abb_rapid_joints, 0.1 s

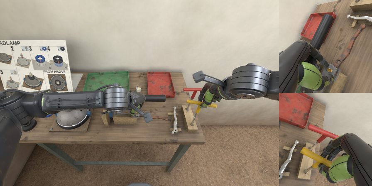R joints 118 66 -119 133 63 -74 89, 414 -250 955, -6 8 -99, 96 -28 -8, 8, tips 17 39 122, 22 62 123, 4 62 122, -10 40 66, -21 39 59. L joints 73 30 -85 120 41 -77 56, 431 13 882, 7 9 -99, -83 56 -1, 8, tips 15 -31 125, 15 -63 125, 6 -44 74, -10 -40 66, -22 -39 59. Torso joints 387. Base. Head 0 47. Camera 102 -1 1356, 68 0 -73, 0 -100 0
T_ROB_R: MoveAbsJ [117.7,65.7,-118.6,132.8,63.4,-73.7,89.1], vmax, fine, tool0;
T_ROB_R: g_MoveTo 8.2;
T_ROB_R: Set_thumb [17.3,38.6,122.0];
T_ROB_R: Set_index [22.5,61.8,123.0];
T_ROB_R: Set_middle [3.8,61.8,122.4];
T_ROB_R: Set_ring [-9.7,40.3,66.2];
T_ROB_R: Set_little [-21.3,39.4,59.3];
T_ROB_L: MoveAbsJ [72.8,29.9,-85.4,119.9,40.7,-77.0,56.0], vmax, fine, tool0;
T_ROB_L: g_MoveTo 8.0;
T_ROB_L: Set_thumb [14.9,-30.5,124.6];
T_ROB_L: Set_index [15.2,-63.1,125.4];
T_ROB_L: Set_middle [6.4,-43.8,74.3];
T_ROB_L: Set_ring [-9.9,-40.1,65.9];
T_ROB_L: Set_little [-21.6,-38.7,59.3];
Set_torso [387.4];
Set_base [0.0,0.0,0.0];
Set_head [0.1,46.9];

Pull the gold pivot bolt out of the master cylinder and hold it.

T_ROB_R: MoveAbsJ [117.7,65.6,-118.5,132.6,63.6,-73.7,89.0], vmax, fine, tool0;
T_ROB_R: g_MoveTo 0.3;
T_ROB_R: Set_thumb [17.7,51.7,117.2];
T_ROB_R: Set_index [21.7,54.1,120.2];
T_ROB_R: Set_middle [4.1,56.4,120.1];
T_ROB_R: Set_ring [-9.7,40.3,66.3];
T_ROB_R: Set_little [-20.9,39.5,59.1];
T_ROB_L: MoveAbsJ [72.6,29.8,-85.5,119.8,40.4,-76.9,56.0], vmax, fine, tool0;
T_ROB_L: Set_thumb [14.9,-30.4,124.6];
T_ROB_L: Set_index [15.0,-63.7,125.5];
T_ROB_L: Set_middle [6.3,-43.7,73.8];
T_ROB_L: Set_ring [-10.0,-40.2,66.0];
T_ROB_L: Set_little [-21.4,-38.7,59.3];
Set_base [0.0,-0.1,0.0];
